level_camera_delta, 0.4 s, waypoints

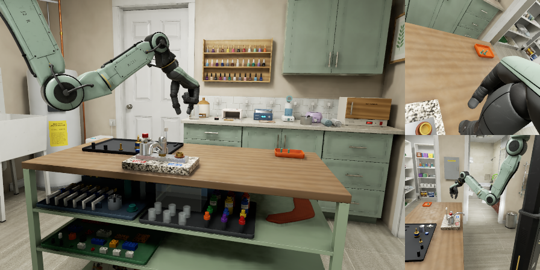R -71 77 1020, -1 100 0, 84 0 55, 12, tips 20 34 148, 20 78 150, 8 52 90, -13 49 79. Base. Camera 1143, 0 17 99, 100 -2 0

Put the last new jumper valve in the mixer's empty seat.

R500500500500500500501t500500500i500500499m500500500r500500499 B500500619
